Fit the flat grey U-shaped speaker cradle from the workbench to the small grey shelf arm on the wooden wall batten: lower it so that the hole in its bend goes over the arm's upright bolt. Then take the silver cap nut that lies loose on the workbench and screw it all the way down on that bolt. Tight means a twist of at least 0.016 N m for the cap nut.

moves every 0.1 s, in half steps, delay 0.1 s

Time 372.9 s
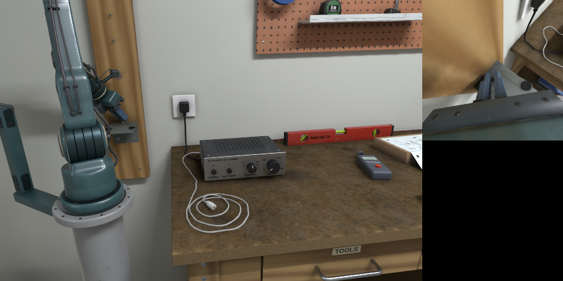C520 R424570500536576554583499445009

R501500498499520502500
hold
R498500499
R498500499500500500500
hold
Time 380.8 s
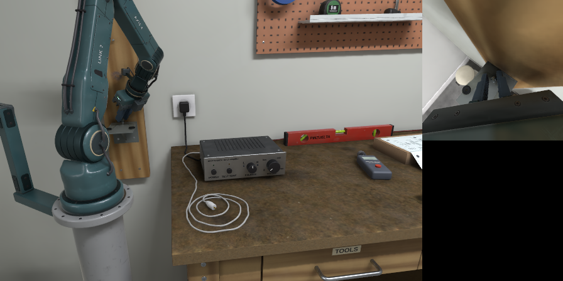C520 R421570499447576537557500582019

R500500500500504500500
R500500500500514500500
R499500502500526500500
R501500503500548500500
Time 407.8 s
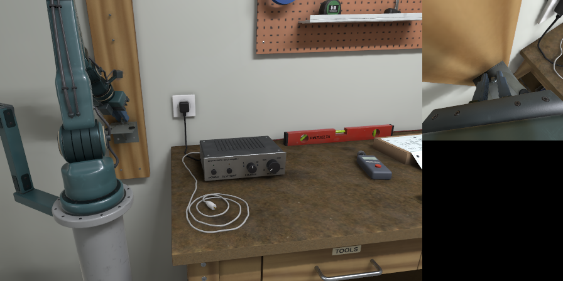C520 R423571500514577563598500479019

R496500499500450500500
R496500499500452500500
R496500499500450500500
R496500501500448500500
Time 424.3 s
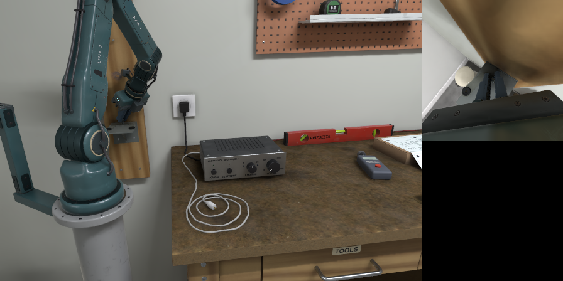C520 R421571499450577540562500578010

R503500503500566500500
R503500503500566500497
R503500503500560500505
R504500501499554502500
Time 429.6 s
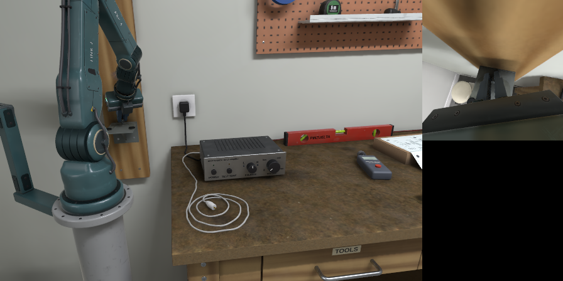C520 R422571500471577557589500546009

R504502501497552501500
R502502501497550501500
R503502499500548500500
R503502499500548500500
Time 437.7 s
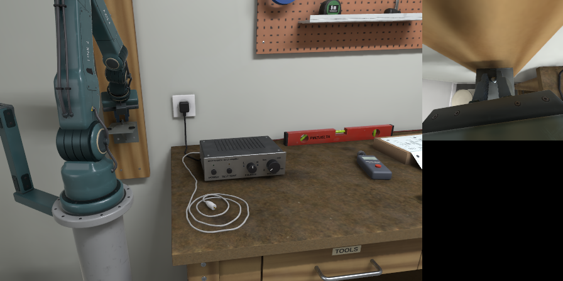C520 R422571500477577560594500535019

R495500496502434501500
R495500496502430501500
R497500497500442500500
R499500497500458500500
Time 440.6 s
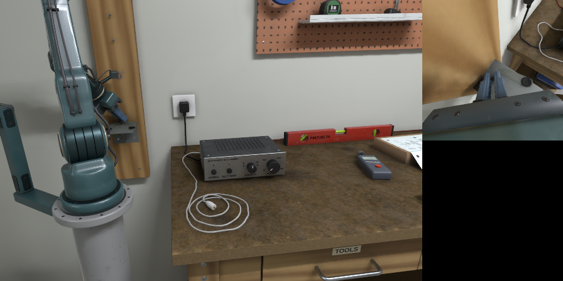C520 R424571500540577550579499439009

hold
hold
R499500502500498500510
R499500502500496500500
R499500502500486500500
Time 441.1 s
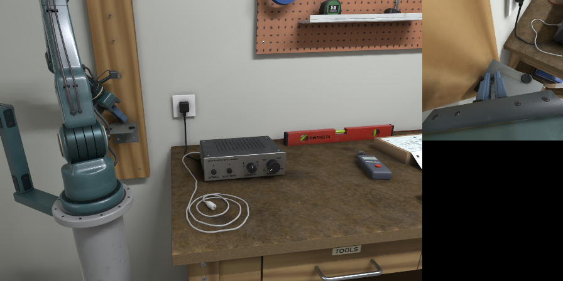C520 R424571500542577548575500434009

R499500502500474500500
R500502500500454500500
R497502501500440500500
R496500501500436500500
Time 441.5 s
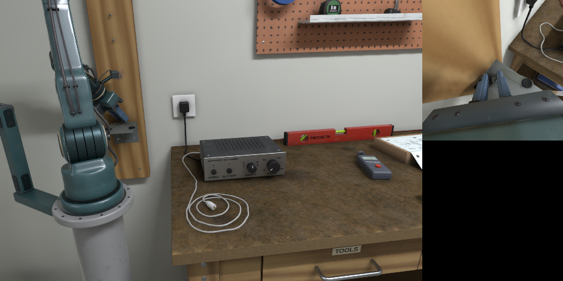C520 R424571500533577555586500448019

R496500501499440502500
R498500499499446502500
R498500499500448500500
R496500499500450500500
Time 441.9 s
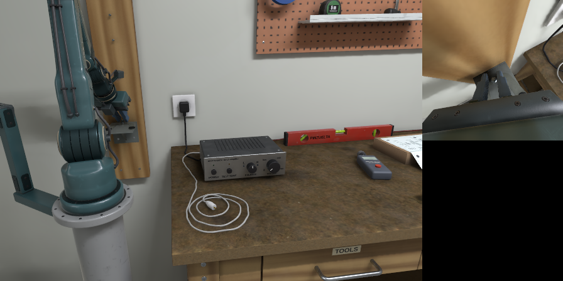C520 R423571500507577563599501488019

R496500501500452500500
R496500501500452500500
R496500499500448500500
R496500499500444500500
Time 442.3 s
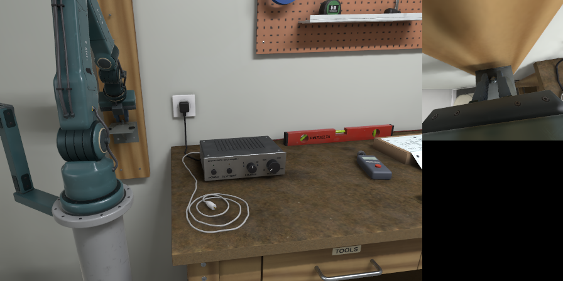C520 R422571500485577562597500522019

R496500499500440500500
R496500499502434501500
R497500497502432501500
R497500497500442500500
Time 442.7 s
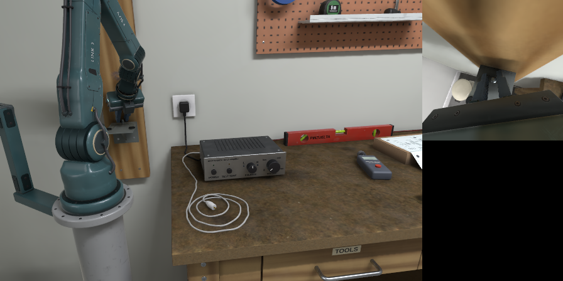C520 R422571500461577551580500560019

R497500497500458500500
R498500499500478500500
R500500500500492500500
hold
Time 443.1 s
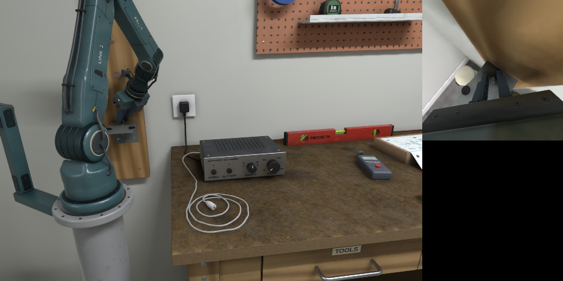C520 R421571499447577537558500582019

hold
R500500500500502500489
R500500500500504500500
R500500500500514500500
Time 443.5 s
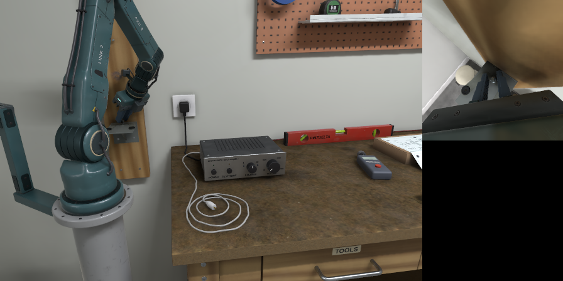C520 R421571499447577537558500582019

R500500500500528500500
R501500503500548500500
R503500503500562500500
R503500503500566500500
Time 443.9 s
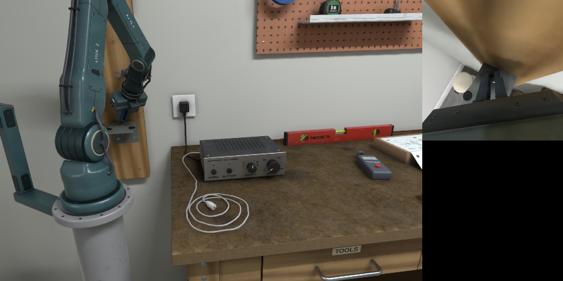C520 R421571500458577549576500565010

R504500501500562500497
R504500501497558501500
R504500501497552501500
R504500501499550502500
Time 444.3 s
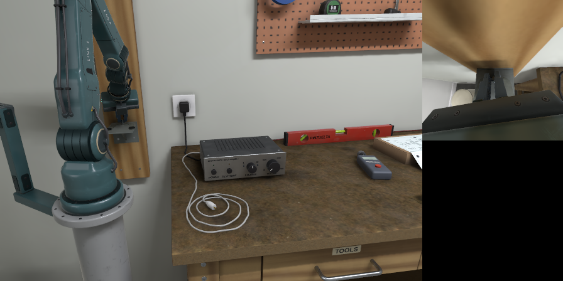C520 R422571500483577562596500527010

R502500501500548500500
R504500499499548502500
R503500499499548502500
R504500499499552502500
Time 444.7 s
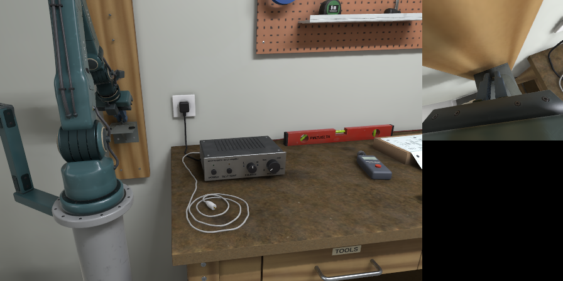C520 R423571500504577564600500494010

R503500499500558500500
R504500499499562502500
R503500499499564502500
R503500499499554502500
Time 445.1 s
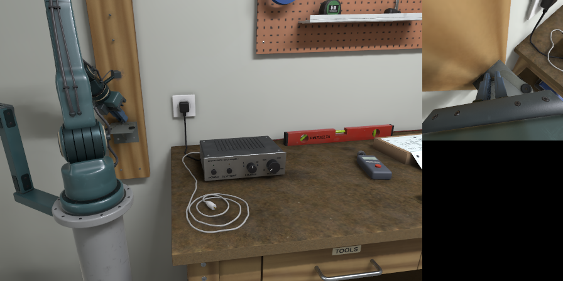C520 R424571500530577557589500454010

R501500498502540501500
R501500498502520501500
hold
hold
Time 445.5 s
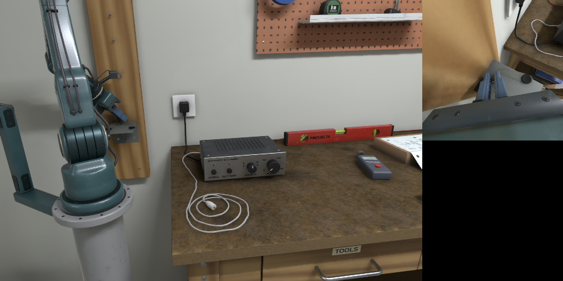C520 R424571500543576548575500434010

R500500500499498502509
R500500500499496502500
R500500500500488500500
R497500501500474500500
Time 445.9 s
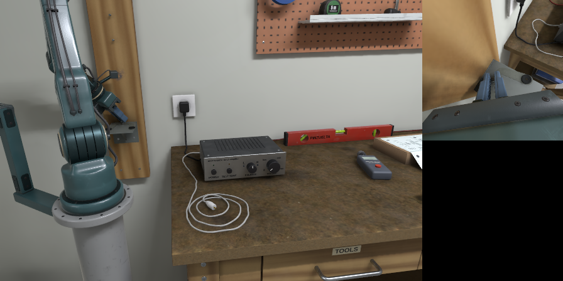C520 R424571500541577549577500436019

R497500501500456500500
R497500503500442500500
R497500501500436500500
R496500501500440500500
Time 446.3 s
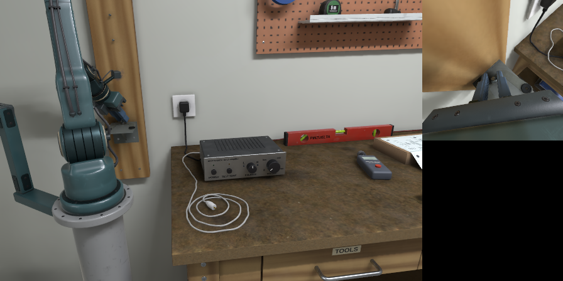C520 R423571500524577559593500463019

R496498499502444501500
R496500501500448500500
R498500499500450500500
R497500501500452500500
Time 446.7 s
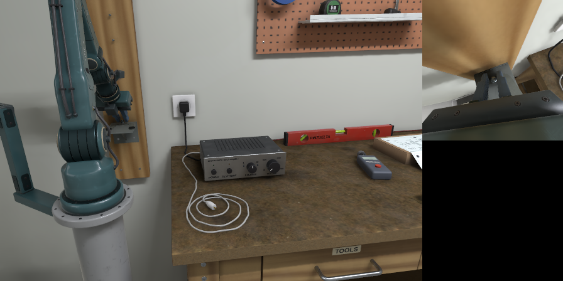C520 R423571500499577564600500502019

R496500499500452500500
R496500501500448500500
R496500499500444500500
R496498499500440500500
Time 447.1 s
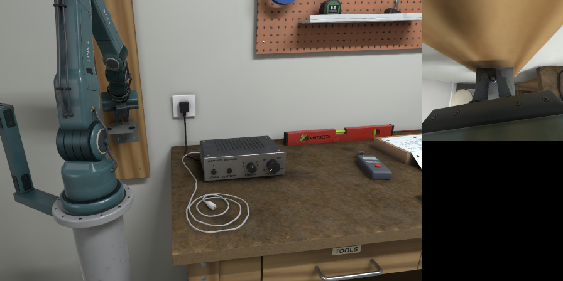C520 R422571500477577560593500536019

R494500498500434500500
R497500497500432500500
R499500497499442502500
R499500497499458502500
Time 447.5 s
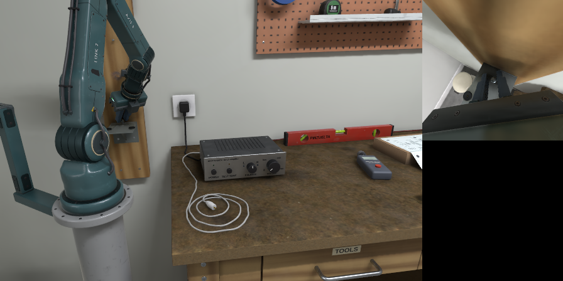C520 R422571500453577544568500573019

R499500497502478501500
hold
R498500499
R499502502498500499500
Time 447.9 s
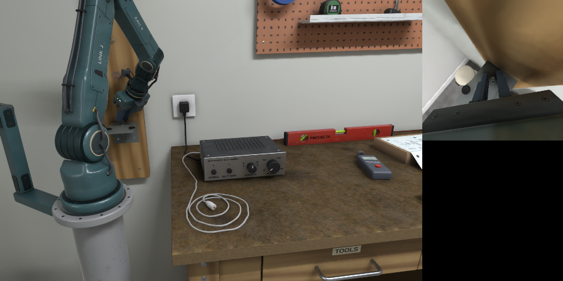C520 R421571499447576537558500582019

hold
R500500500
hold
R500500500500500500489
R500500500
R500500500500508500500
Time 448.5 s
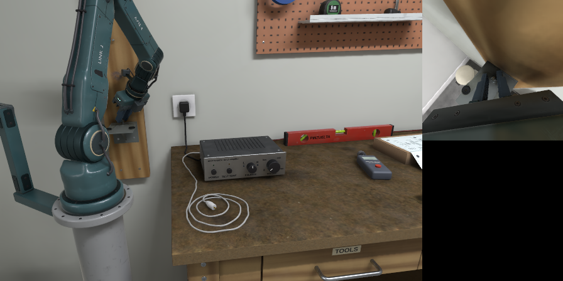C520 R421571499447577537557500582019

R500500500500520500500
R501500503500538500500
R501500503500556500500
R501500503500566500500
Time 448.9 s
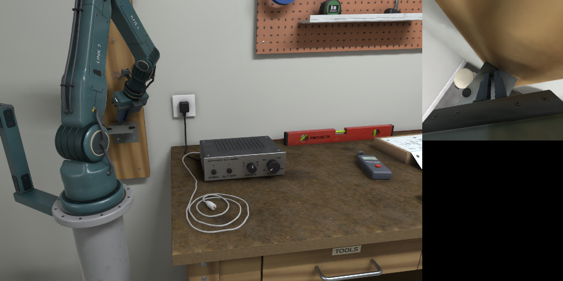C520 R421571499453577543568500573010

R501500503500566500500
R503500503499560502500
R502502501499554502500
R502502501499550502500
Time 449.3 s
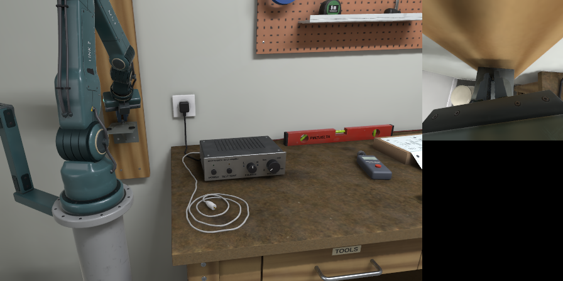C520 R422571500477577560593500536009

R502502501500548500500
R502502501497548501500
R502502501497548501500
R502502501499550502500
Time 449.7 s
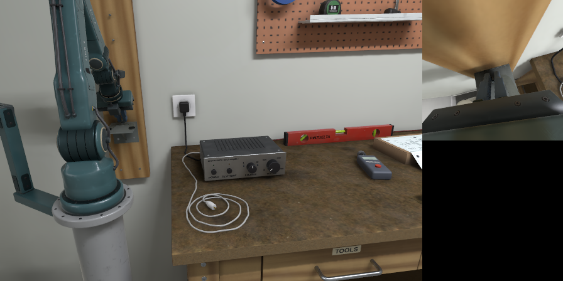C520 R423571500499577564600499502009

R502502501499554502500
R504502499499560502500
R504502499499564502500
R503502499500560500500
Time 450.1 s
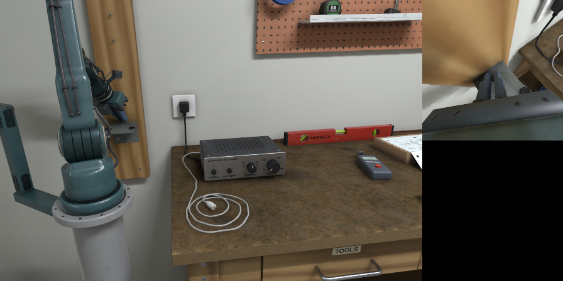C520 R423571500523577560594500465009

R503502499500546500500
R501502498502530501500
R500502500501514503500
hold
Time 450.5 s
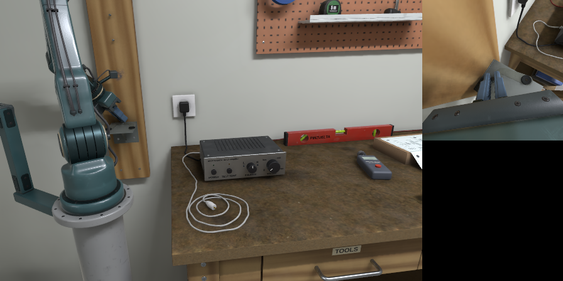C520 R424571500542576549576500435009

hold
R500502500500498500510
R498502499500496500500
R498502499500486500500
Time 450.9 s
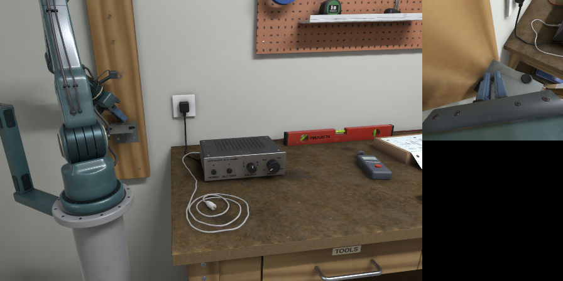C520 R424571500542576549575500434009

R499500502499474502500
R499500502500456500500
R497498501500442500500
R496500501500436500500
